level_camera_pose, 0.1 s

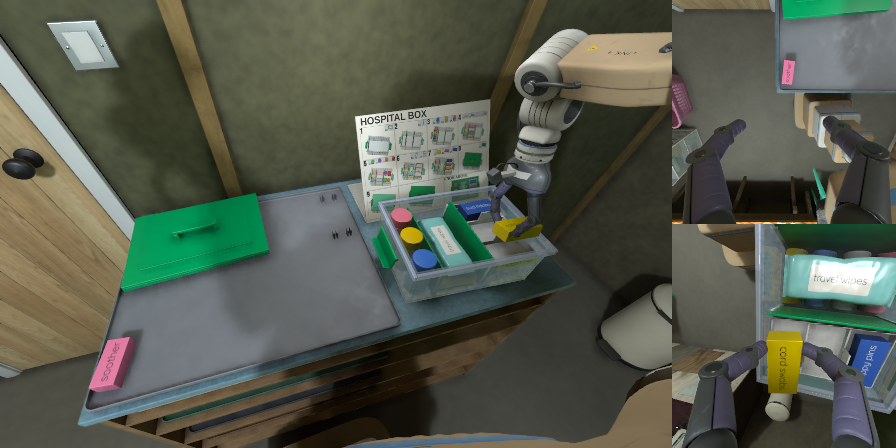R 366 428 410, 4 98 -21, -25 21 95, 36, tips 0 -26 146, 0 27 146. L -440 217 143, 0 100 0, 95 0 31, 91, tips 0 54 146, 0 -53 147. Base. Head -18 46. Camera 601, 0 72 69, 100 0 0
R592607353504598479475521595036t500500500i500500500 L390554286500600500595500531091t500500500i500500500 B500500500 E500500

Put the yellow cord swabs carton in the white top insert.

R593607353505598478479522595022t500508498i500486496 L390554286500600500595500531092t500501500
